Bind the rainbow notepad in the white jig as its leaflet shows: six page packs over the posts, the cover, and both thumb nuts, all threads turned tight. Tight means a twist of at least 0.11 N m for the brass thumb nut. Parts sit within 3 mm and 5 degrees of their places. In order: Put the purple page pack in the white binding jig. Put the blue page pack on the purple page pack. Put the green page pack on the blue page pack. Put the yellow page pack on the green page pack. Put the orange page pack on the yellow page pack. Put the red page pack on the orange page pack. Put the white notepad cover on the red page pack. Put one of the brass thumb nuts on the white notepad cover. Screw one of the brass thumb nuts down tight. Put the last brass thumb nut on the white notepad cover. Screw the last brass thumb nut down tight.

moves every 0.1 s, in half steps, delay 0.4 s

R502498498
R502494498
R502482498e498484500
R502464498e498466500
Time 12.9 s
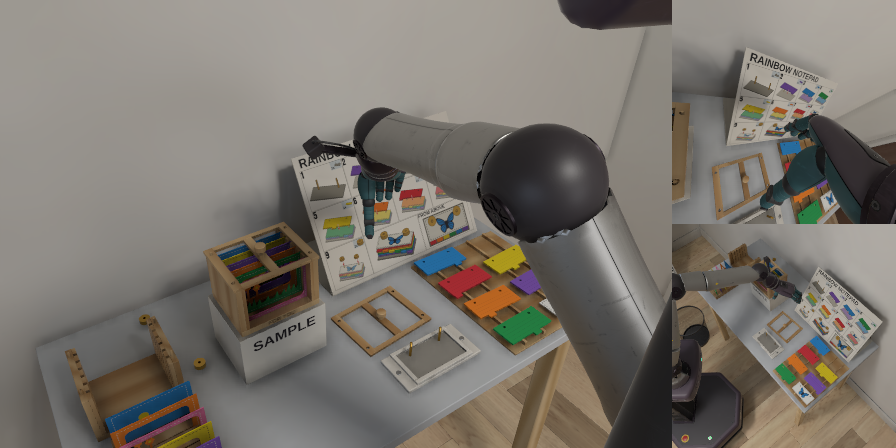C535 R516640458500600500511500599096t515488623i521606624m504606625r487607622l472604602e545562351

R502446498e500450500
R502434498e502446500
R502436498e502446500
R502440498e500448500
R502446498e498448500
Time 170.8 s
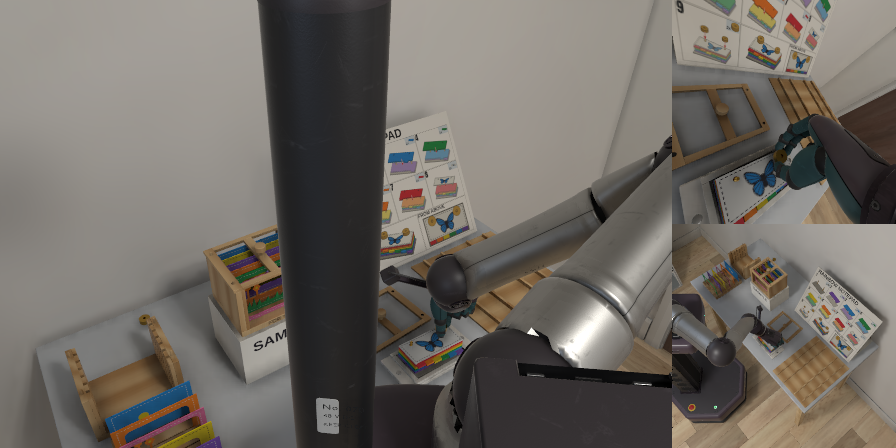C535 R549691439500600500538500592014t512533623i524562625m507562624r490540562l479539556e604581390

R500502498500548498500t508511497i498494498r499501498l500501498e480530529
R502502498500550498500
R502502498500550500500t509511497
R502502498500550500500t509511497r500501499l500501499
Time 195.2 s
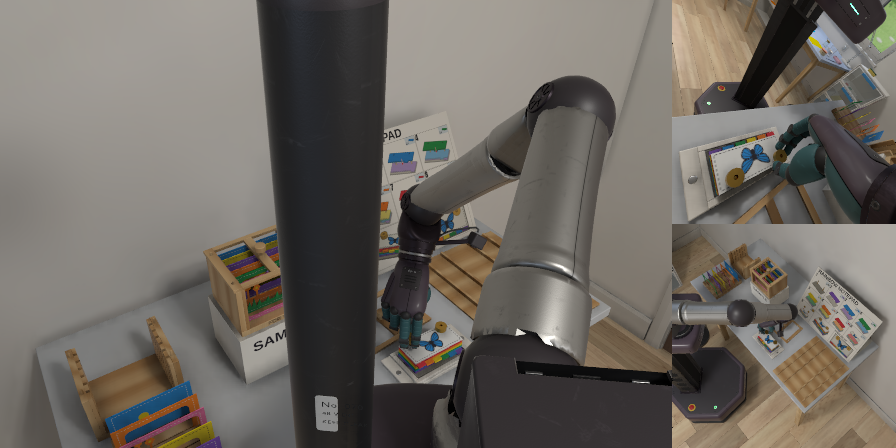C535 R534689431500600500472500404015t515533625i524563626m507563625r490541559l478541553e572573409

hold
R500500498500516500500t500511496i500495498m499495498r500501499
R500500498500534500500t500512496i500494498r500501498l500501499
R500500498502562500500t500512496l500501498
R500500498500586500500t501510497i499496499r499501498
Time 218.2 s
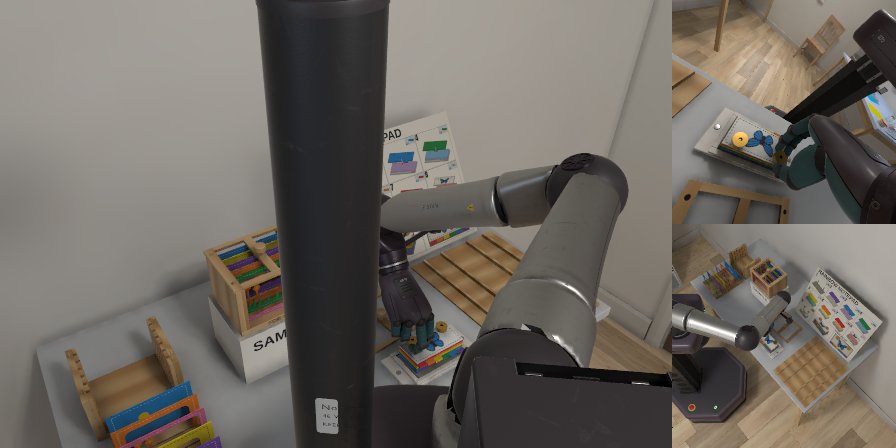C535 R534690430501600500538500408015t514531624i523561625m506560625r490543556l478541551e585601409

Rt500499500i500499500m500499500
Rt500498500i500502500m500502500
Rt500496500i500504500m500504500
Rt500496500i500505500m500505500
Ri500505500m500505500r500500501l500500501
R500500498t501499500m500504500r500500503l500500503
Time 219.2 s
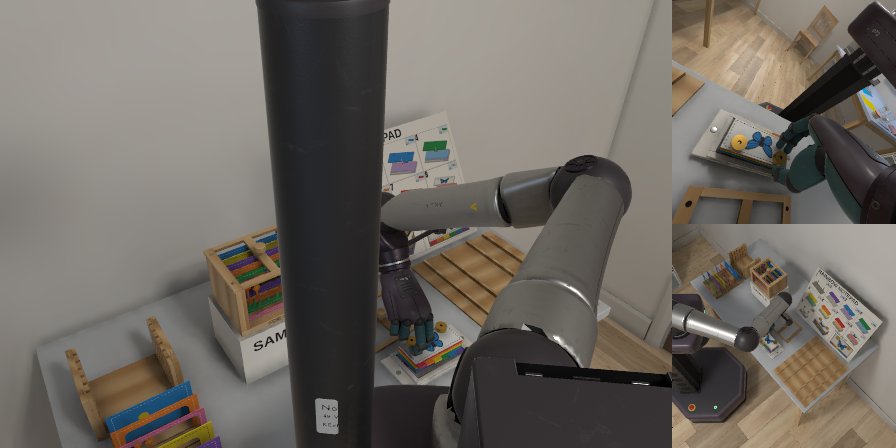C535 R534690430500600500537500407027t514526624i524567625m506567625r490543557l478541552e585601409

R502486498500428500500r500500502l500500502
R500494498500404500500r500500502e471478512
R500498498500386500500r500500502l501500501
R500498498500372498500r500500502l501500501
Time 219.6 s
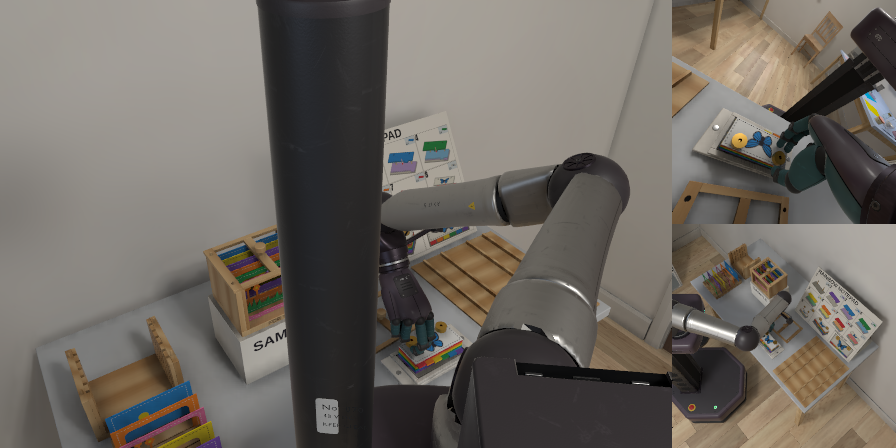C535 R534689430500600500548500412028t515525624i524568625m506568625r490541563l478540557e584599410

R500498498502368498500r500499501
R500498498502366498500r500499501l500499501e495450493
R500498498500366500500
R502498498500364500500
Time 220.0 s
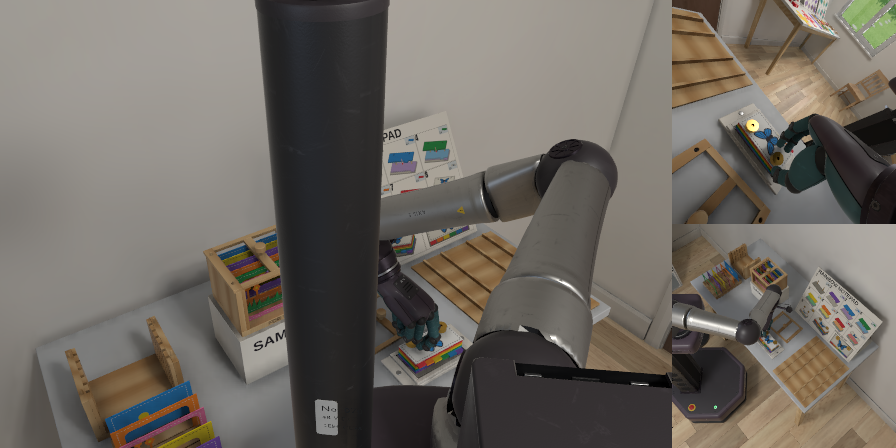C535 R534688430500600500591500457028t515525624i524569625m506568625r490541565l479540558e579594411

R502498498500364500500e534440463
R501498496500370500500
R499498496500376500500e552446447
R499498496500386500500
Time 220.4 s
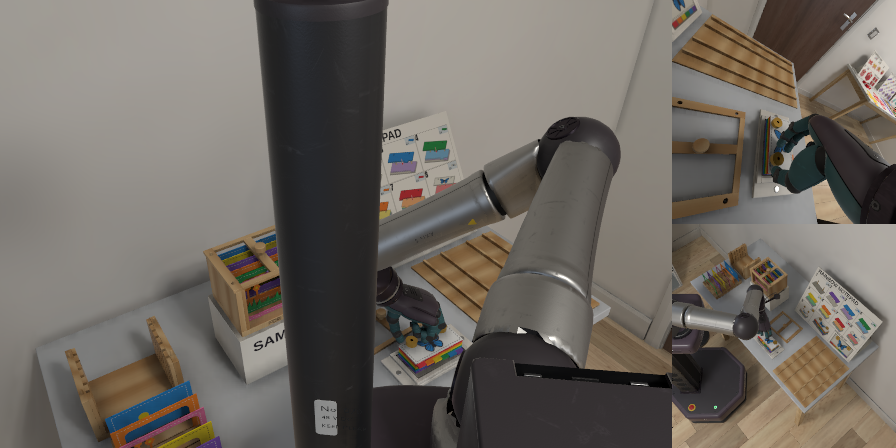C535 R534688430500600500597500526029t515525624i524569625m506568625r490540566l479539559e579587410

R501498496502394500500e555456440
R502498498502400500500
R502498498500404502500e554464436
R502498498500404502500
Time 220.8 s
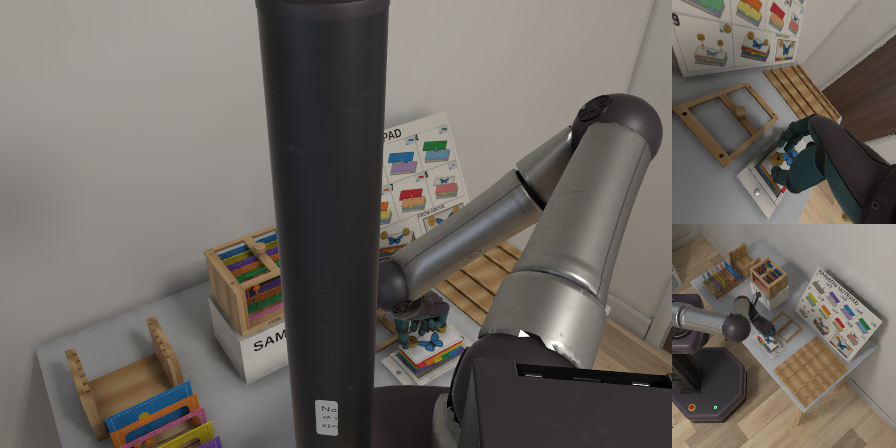C535 R534688430500600500551500586029t515525624i524569625m506568625r490540566l478539560e585577404

R504498499500406502500
R504498499500402502500
R504498501500394500500
R504500499498384500500
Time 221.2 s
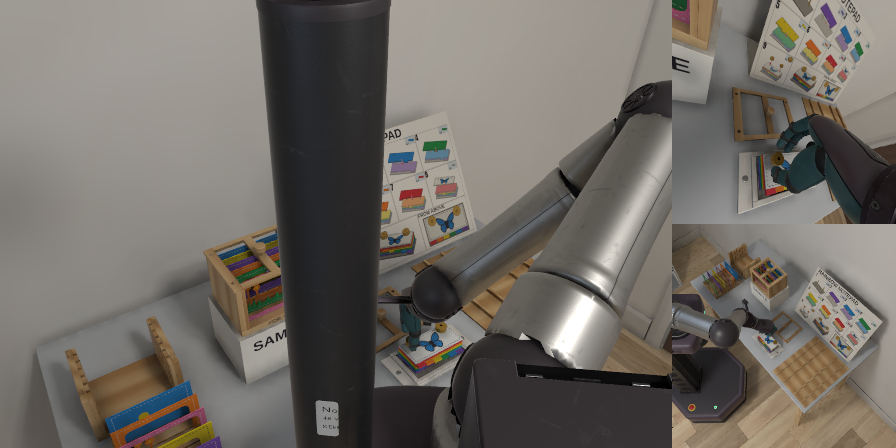C535 R534688430501600500492500600029t515525624i524569625m506568625r490540566l478539560e593569394

R504500499498376500500
R504500499498370500500e519538508
R504498501498368502500
R504498501498366502500e488550546
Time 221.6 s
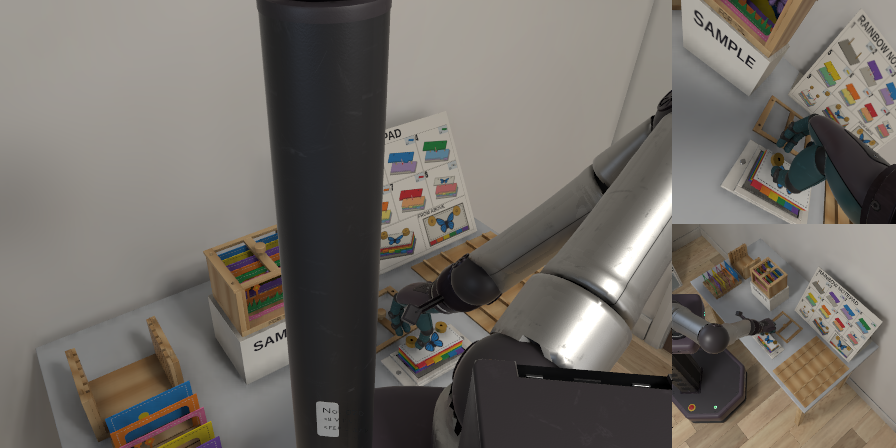C535 R534688430501600501437500577029t515525624i524569625m506568625r490540566l478539560e599565386

R503498504498366500500
R502498502498366500500
R500498502498366500500
R500498502498370500500
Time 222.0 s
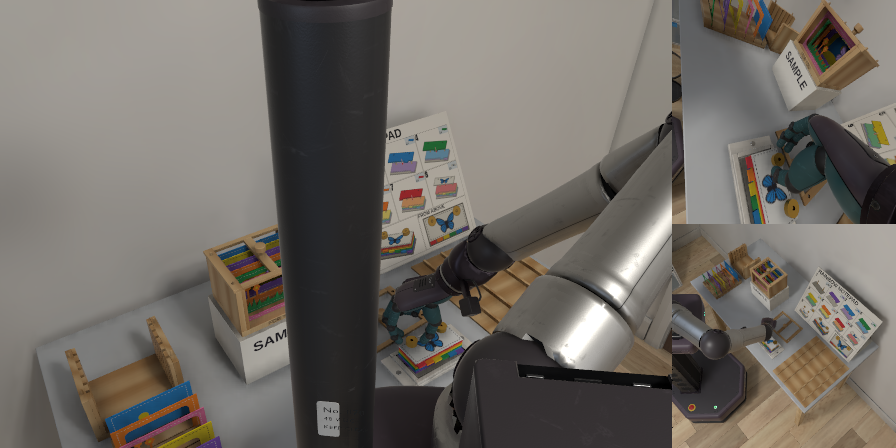C535 R534688429501600501400501500029t515525624i524569625m506568625r490540566l478539560e601572388

R498498502498380498500
R496500503498398498500
R496506503498422498500
R498508502500450500500
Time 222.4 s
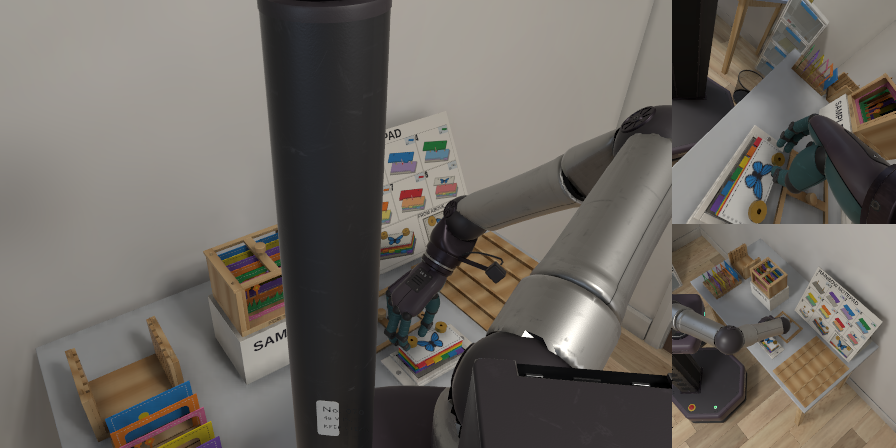C535 R535688429500600501424501435029t515525624i524569625m506568625r490540566l478539559e595578396

R500506500500474500500
hold
hold
hold
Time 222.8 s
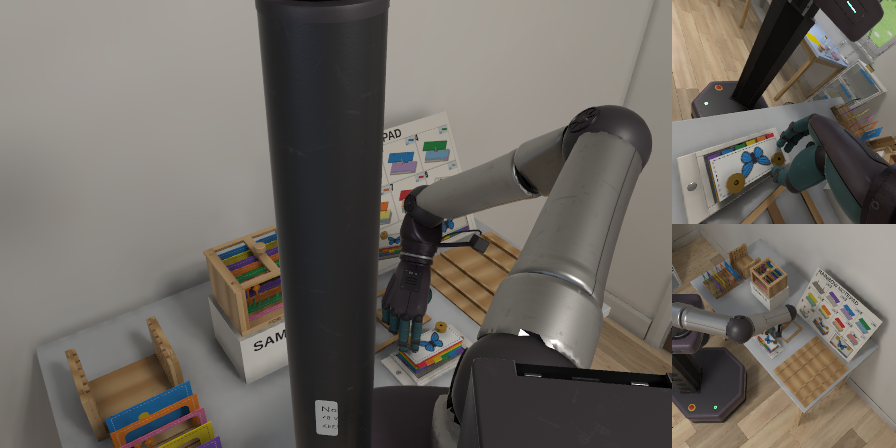C535 R534689430500600500475500403029t515525624i524569625m506568625r490540566l478539559e583582407

R500500500t500504500i500495500m500496500
R500502498t500509500i500491500
Ri500496500m500496500
R500500498500502500500t500503500i500496500m500496500
R500500498500516500500t501497500i500500501m500496500
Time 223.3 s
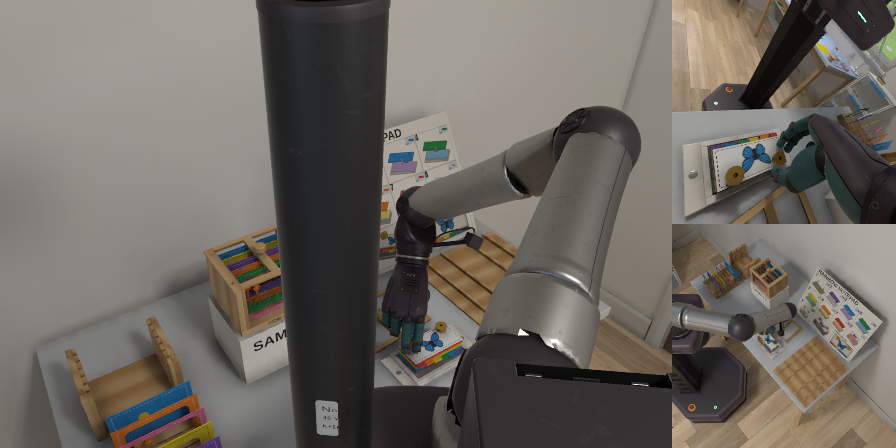C535 R534690430500600500479500402029t515525624i524569625m506568625r490540566l478539560e582582407

R500502498500534500500t501500500i500499500m500501500
R500502498500560500500t501506499i499498499m500500499r500500499l500500499
R502500500500582500500t501511497i499496498m500497498r500500497l501500497
R502500498500604500500
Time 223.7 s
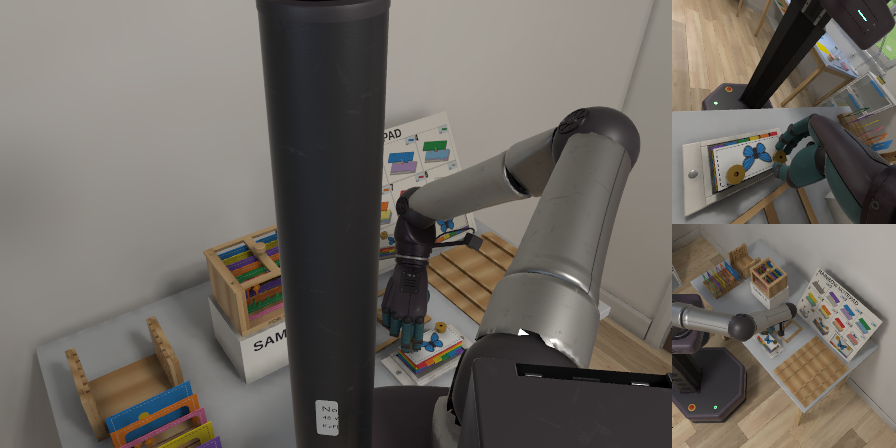C535 R534690430500600500479500402017t514531624i524563625m506564625r490540566l478539560e582583407

R502500498500620502500t501506499r500500497l501501497
R502498498502628502500t502507499i499495499r500500497l501501497
R500498498502632502500t502508498m500496499r500500497
R500498498502632502500t502510497i499494498r500500497l500500498
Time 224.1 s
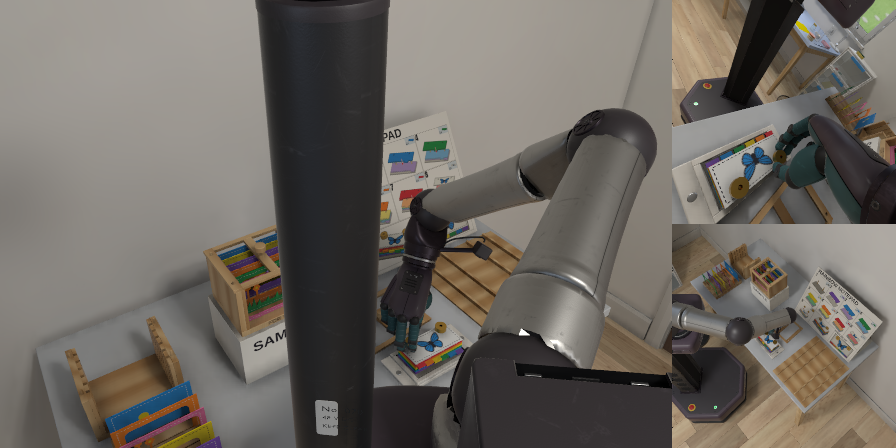C535 R534690430501600500451500413016t514532624i524562625m506563624r490540565l479539558e587582404

R500498498500632502500r500500497l500500498
R500498498500632502500l500500498
R500498500500632500500r500501498l500501498
R500498500502626500500
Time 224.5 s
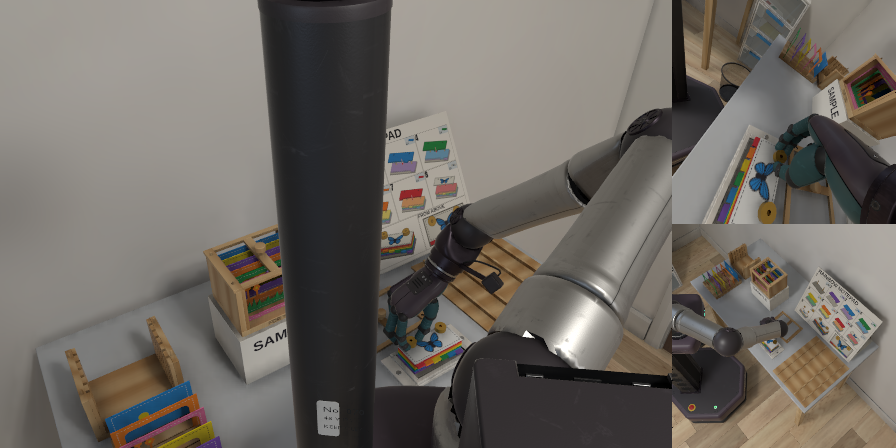C535 R534690430501600500403501477015t514532624i524562625m507562624r490540561l479540554e600575391

R502498500502620500500
R502498498502610500500t503510498i499495499r499501499l500501499e481500521
R502498498502602498500
R502500500502596498500
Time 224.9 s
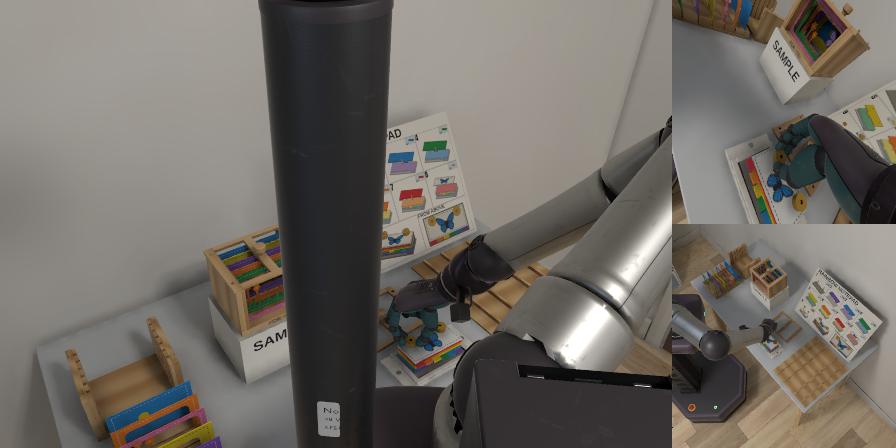C535 R534690430500600499410500544015t514532624i524561625m507562625r490540558l479540552e602570385

R500500500502592498500r500501499e468530549
R500500500502592498500
R500498498502594498500
R500498500500598498500e455546558
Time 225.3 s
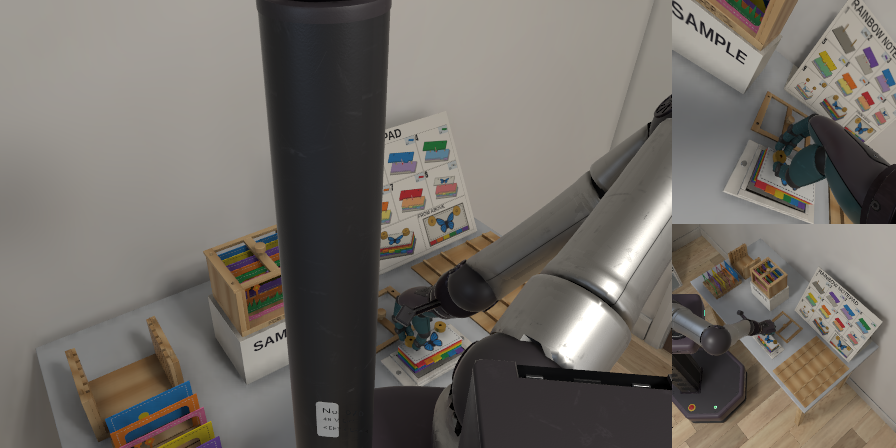C535 R534690430499600499459500591015t515532624i524562625m507562625r490541557l478541551e599568388

R500498500500602498500
R500500500500612498500
R500500500500620498500e447562555
R498500500500628498500
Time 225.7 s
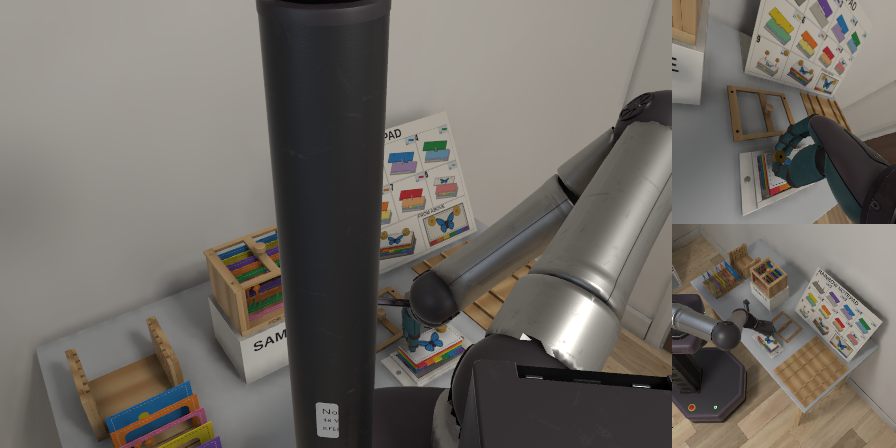C535 R534690430500600500521500598015t515532624i524562625m507562625r490542556l478542551e591575399

R500500500500630500500e465568537
R500500500500632500500
R500500500500632500500
R500500500500632500500e488540514
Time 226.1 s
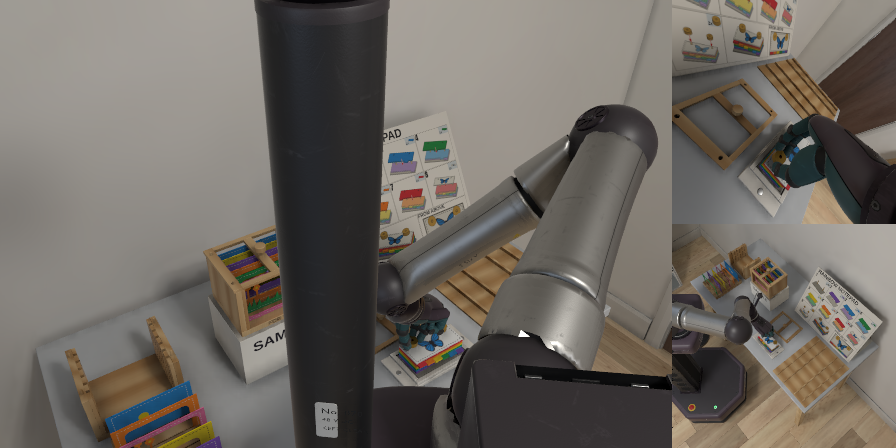C535 R534690430500600500577500564015t515531625i524561625m507561624r490542556l478542551e583585408

R500500500500632500500e495524507
R500498500500632500500
R500500500500630500500
R500500502500616502500
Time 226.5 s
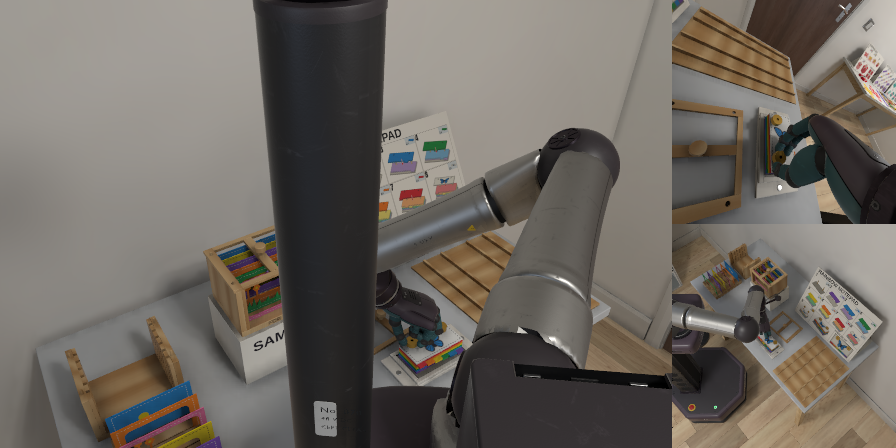C535 R534690430500600500600500491015t515531625i524561625m507561624r490542556l478542551e579594412

R500500502500594502500
R500500502500560502500
hold
hold
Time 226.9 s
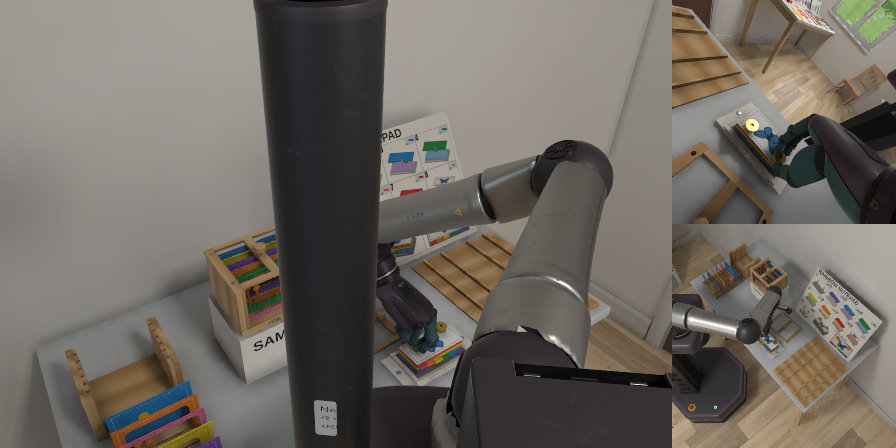C535 R534690429501600500565499424015t515531625i524561625m507562624r490542556l478542551e582598411

hold
hold
Rt502505498i500498499m500498499
Rt500499500i500499500m500499500
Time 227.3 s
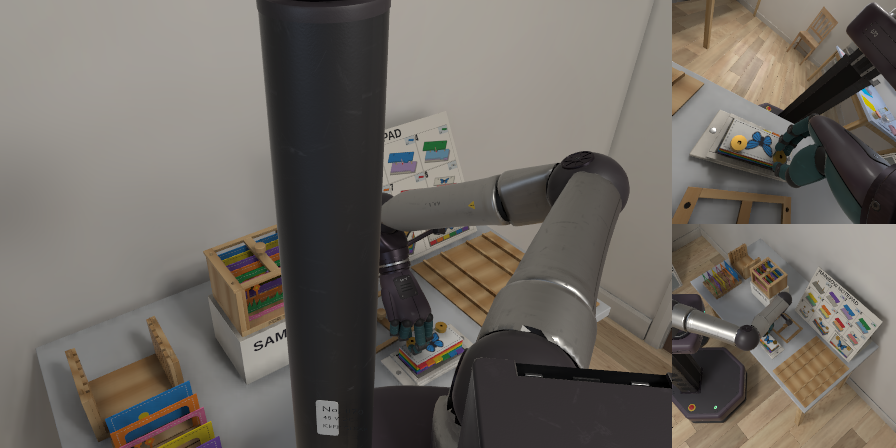C535 R534690430501600500536500407015t514532625i524561625m507562625r490542556l478542551e585600410

Rt500498500i500502500m500502500
Rt500496500i500504500m500504500
Rt500493500i500507500m500507500r500499502l500499501
Rr500497503l500498505
Rt501497500i500503500m500502500r500499506l500499504
Rr500500504l501498504
R500494498500492500500r500499503l501499504
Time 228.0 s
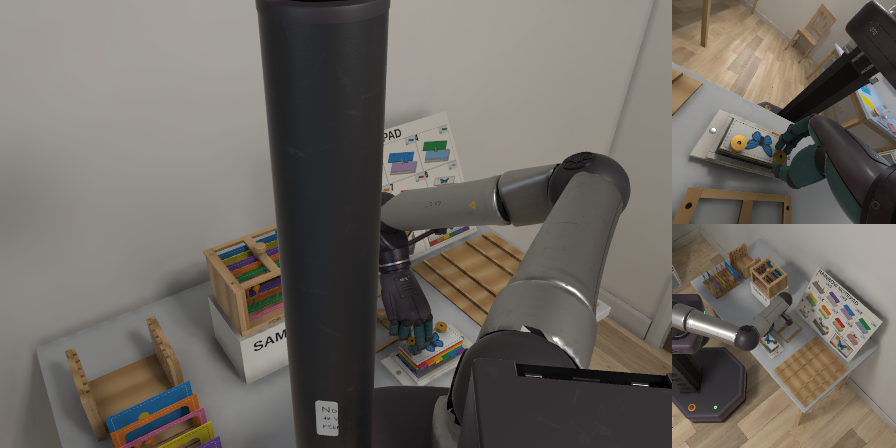C535 R534690430500600500535500406019t514530624i524564625m507564625r490542556l478542551e585600409

R500486498500476500500r500500502l501499504
R500482498500452500500r500500502e487486506
R502486498500428500500r500500502
R502492498500404500500r500500502
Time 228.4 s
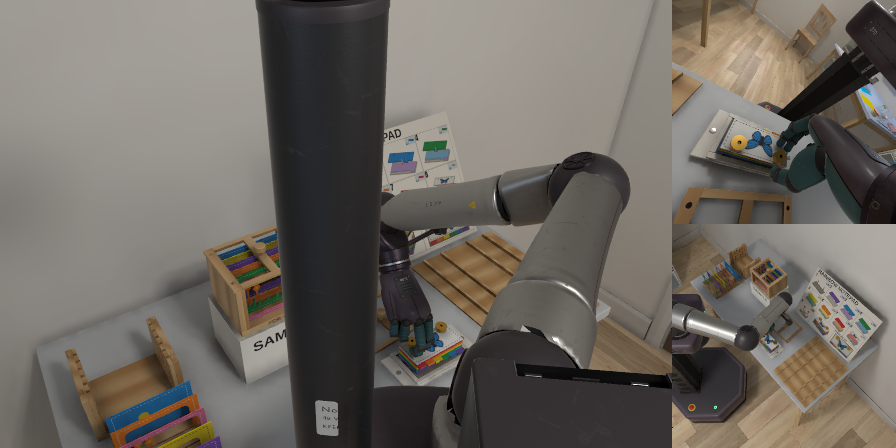C535 R534690430500600500535500406030t515524624i524569625m507569625r490540561l478540555e585600409

R500498498500384500500
R500498498500372500500
R500498498500366498500e482458500
R500498498502366498500r500500501
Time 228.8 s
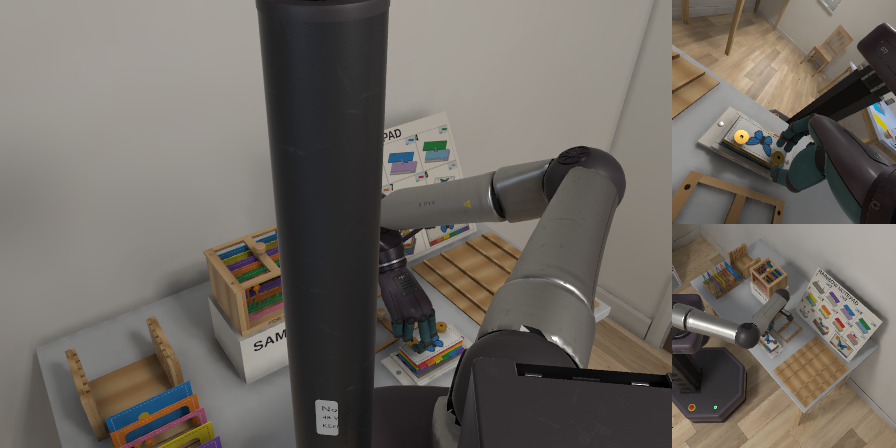C535 R534688430500600500562500421029t515525624i524569625m507569625r490540564l479539559e581596411

R500498498502364500500
R502498498500364500500e521444473
R502498498500364500500
R501498496500368500500e544444454
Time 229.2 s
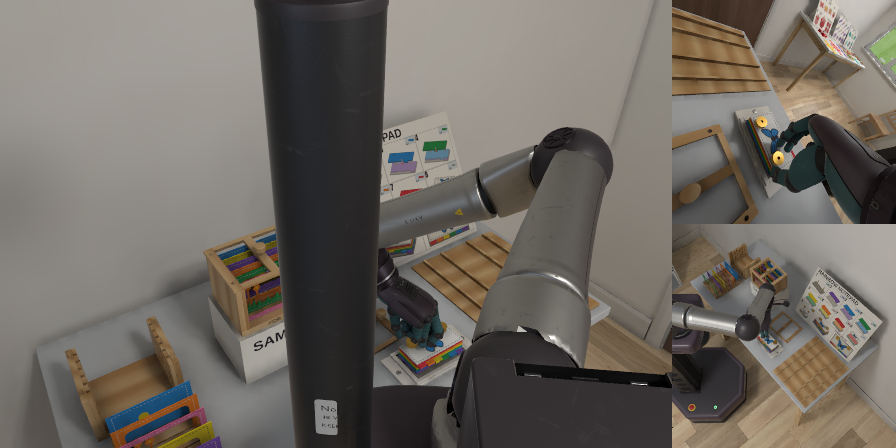C535 R534688430500600500599500485029t515525624i524569625m507569625r490540565l479539559e578589411

R499498496500376500500
R499498496500384500500e555450442
R501498496500394500500
R502498498500400500500
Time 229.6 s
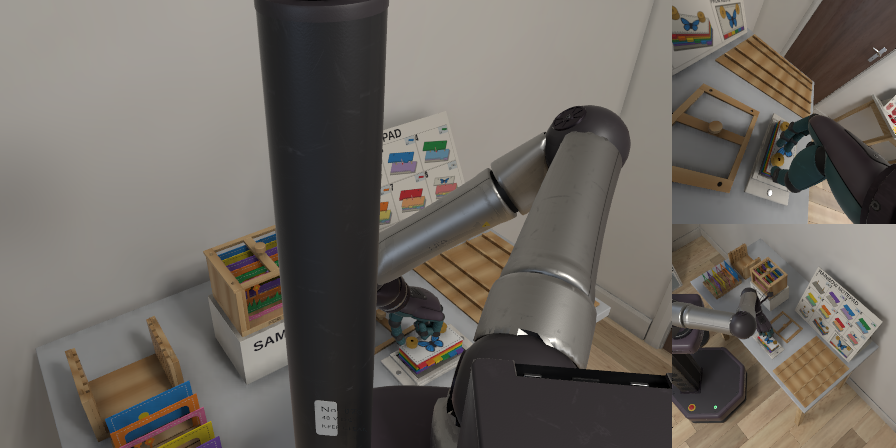C535 R534688430500600500579500562029t515525624i524569625m507569625r490540566l479539559e582579406

R504498497500404502500e550464439
R502498498500404502500
R504498497500404502500
R504498499500400502500
